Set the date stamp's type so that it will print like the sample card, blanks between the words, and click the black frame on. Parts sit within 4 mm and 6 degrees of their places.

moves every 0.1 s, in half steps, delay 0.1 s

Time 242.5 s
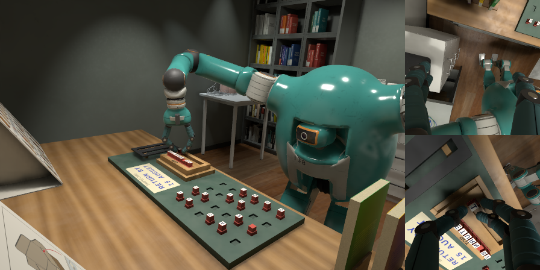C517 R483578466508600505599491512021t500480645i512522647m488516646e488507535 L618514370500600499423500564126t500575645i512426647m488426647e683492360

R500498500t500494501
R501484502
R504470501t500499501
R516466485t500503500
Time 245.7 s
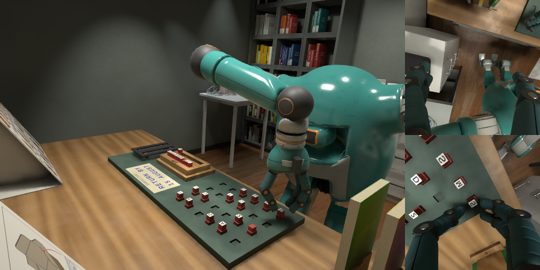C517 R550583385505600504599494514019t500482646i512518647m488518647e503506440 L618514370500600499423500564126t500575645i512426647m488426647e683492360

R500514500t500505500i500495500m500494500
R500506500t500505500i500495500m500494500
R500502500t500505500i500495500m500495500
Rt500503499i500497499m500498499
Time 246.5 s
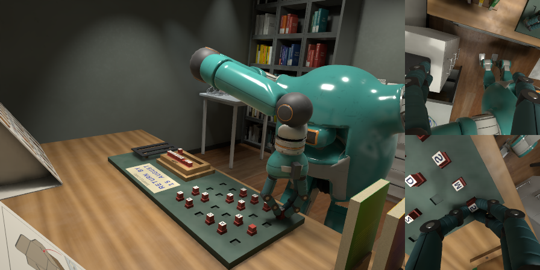C517 R550582385505600504599495514004t500489645i512512647m488508645e503506440 L618514370500600499423500564126t500575645i512426647m488426647e683492360

R493450510
R473448530i500493498
R453456553
R439470569e449474575
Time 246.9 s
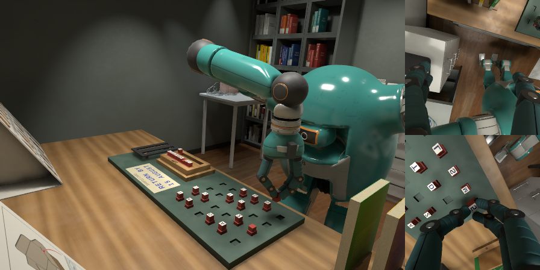C517 R544572391505600503599495514003t500489645i512513647m488506645e497500449 L618514370500600499423500564126t500575645i512426647m488426647e683492360

R433486579e446482586
R432496582e449492590
R430500582
R430500582
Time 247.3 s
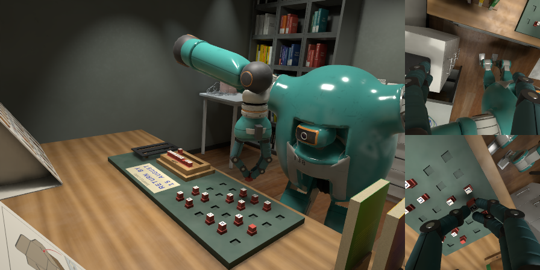C517 R530570409505600503599495514003t500489645i512513647m488506645e486498469 L618514370500600499423500564126t500575645i512426647m488426647e683492360

R430500582
R430500582
R432500582
R432500582e490508609
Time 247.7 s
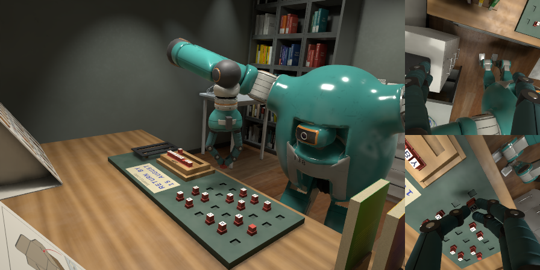C517 R514570428505600503599495514003t500489645i512513647m488506645e480500493 L618514370500600499423500564126t500575645i512426647m488426647e683492360

R431500580e499506606
R429500580e506510609
R431500580502500499500
R433500579
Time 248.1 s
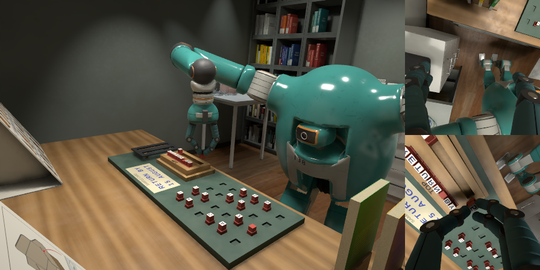C517 R499570446505600503599495514003t500489645i512513647m488506645e482502517 L618514370500600499423500564126t500575645i512426647m488426647e683492360

R438502574
R451508560
R461512544
R475514528t500504499i500492497
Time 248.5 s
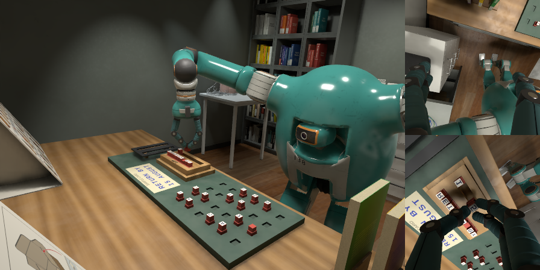C517 R488571460505600504599495514003t500489645i512513647m488506645e486505532 L618514370500600499423500564126t500575645i512426647m488426647e683492360

R487514514500500500500
R495510505
hold
hold
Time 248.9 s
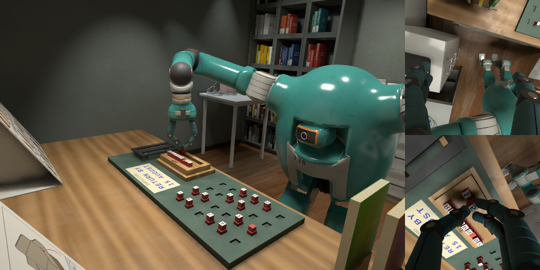C517 R486573462505600504599495514003t500489645i512512647m488506645e487506534 L618514370500600499423500564126t500575645i512426647m488426647e683491360

hold
R498504501499502498500
R497506503501504498500
R497508503
R501508502
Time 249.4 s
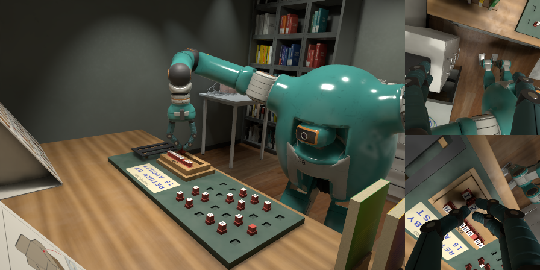C517 R486575463506600504599493513003t500489645i512512647m488506645e487506534 L618514370500600499423500564126t500575645i512426647m488426647e683491360

R500510500
R500510500
R498510501
R499510502
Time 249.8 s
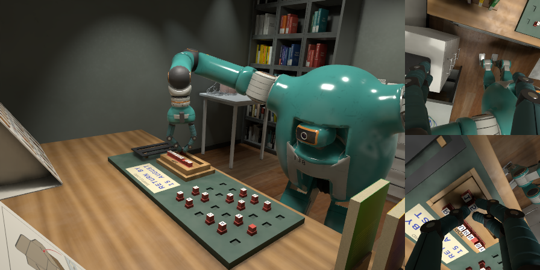C517 R486577463506600504599494513003t500489645i512512647m488506645e487506534 L618514370500600499423500564126t500575645i512426647m488426647e683491360

R499510502
R500508500
R500504500
hold
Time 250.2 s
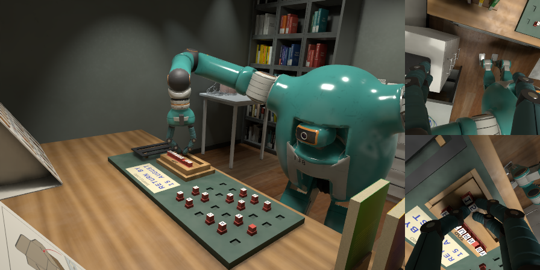C517 R486578463506600504599493513003t500489645i512512647m488506645e487506534 L618514370500600499423500564126t500575645i512426647m488426647e683491360

hold
Rt500502499i500496498
Rt500501500i500499500
Rt500498500i500502500m500502500
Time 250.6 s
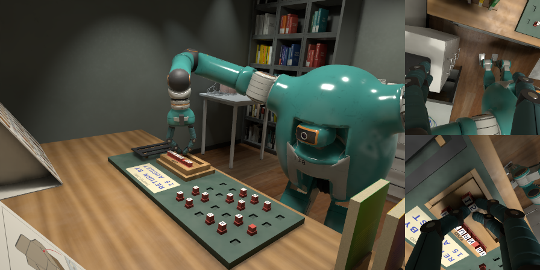C517 R486578463506600504599494513004t500489645i512513647m488506645e487506534 L618514370500600499423500564126t500575645i512426647m488426647e683491360

Rt500497500i500503500m500503500
Rt500496500i500504500m500505500
Rt500492500i500507500m500510501
Rt500491500i500505500m500510501
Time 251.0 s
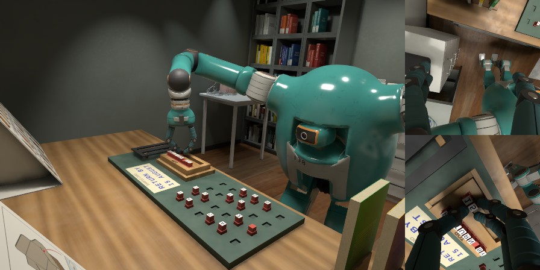C517 R486578463506600504599494513012t500484645i512517647m488511645e487506534 L618514370500600499423500564126t500575645i512426647m488426647e683491360

Rt500491500m500508501
Rt500493501
hold
R500492500
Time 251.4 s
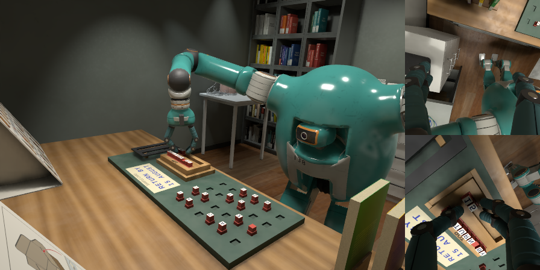C517 R486578463506600504599494513025t500477645i512520647m488519646e487506534 L618514370500600499423500564126t500575645i512426647m488426647e683491360

R502476501
R508466491t500502500
R515468473t500503500
R524478447t500504500
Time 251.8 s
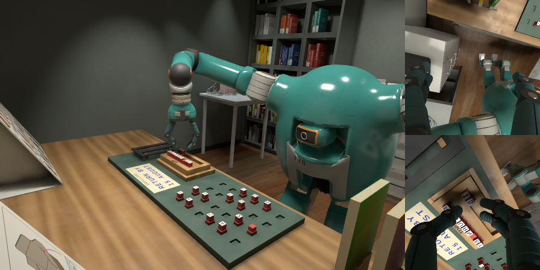C517 R487572461506600504599494513026t500477646i512520647m488519646e486505532 L618514370500600499423500564126t500575645i512426647m488426647e683491360

R535488427
R544494413e474482410
R546498406e479480398
R547498403498500501500e486484394
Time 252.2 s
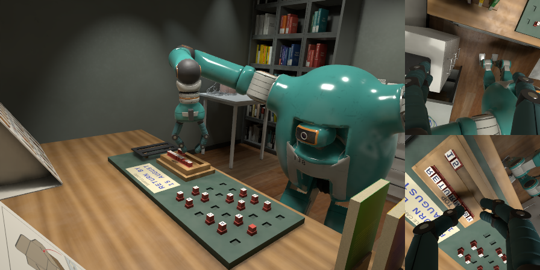C517 R496570442506600504599493513023t500479646i512520647m488519646e481502513 L618514370500600499423500564126t500575645i512426647m488426647e683491360

R547500403
R546500406
R546500406
R547500403498498501500
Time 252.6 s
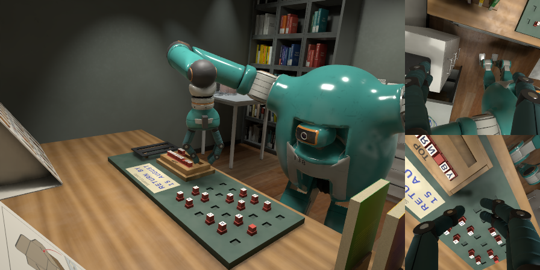C517 R506570421506600504599493513023t500479646i512520647m488519646e480501489 L618514370500600499423500564126t500575645i512426647m488426647e683491360

R549500403e527494390
R548500405501500502500
R545498404
R546500406498500501500
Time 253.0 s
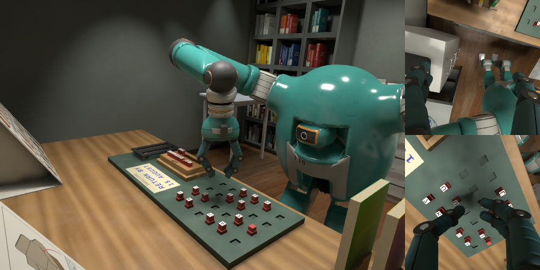C517 R516570399505600505599494513023t500479646i512520647m488519646e487501465 L618514370500600499423500564126t500575645i512426647m488426647e683491360

R548500405
R548502405
R546508408
R540520420
